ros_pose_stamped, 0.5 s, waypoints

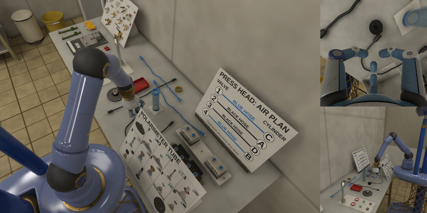R 399 288 76, 10 4 -99, 45 -89 1, 28, tips 0 -22 132, 19 11 133, -19 11 133. Base. Camera 202 -321 982, 30 51 -81, 86 -50 0
pose: {position: {x: 0.3986, y: 0.2880, z: 0.0761}, orientation: {x: -0.971, y: -0.233, z: -0.053, w: 0.007}}
gripper: {position: 0.0278}
thumb: {thumb_x: 0.0000, thumb_y: -0.0222, thumb_z: 0.1322}
index: {index_x: 0.0188, index_y: 0.0108, index_z: 0.1327}
middle: {middle_x: -0.0190, middle_y: 0.0109, middle_z: 0.1329}
base: {forward: 0.0000, left: 0.0000, turn_left: 0.000}

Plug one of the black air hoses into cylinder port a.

pose: {position: {x: 0.3957, y: 0.2824, z: -0.0016}, orientation: {x: -0.975, y: -0.214, z: -0.051, w: 0.005}}
thumb: {thumb_x: 0.0000, thumb_y: -0.0223, thumb_z: 0.1322}
index: {index_x: 0.0194, index_y: 0.0110, index_z: 0.1328}
middle: {middle_x: -0.0190, middle_y: 0.0109, middle_z: 0.1328}
base: {forward: 0.0000, left: 0.0001, turn_left: 0.000}
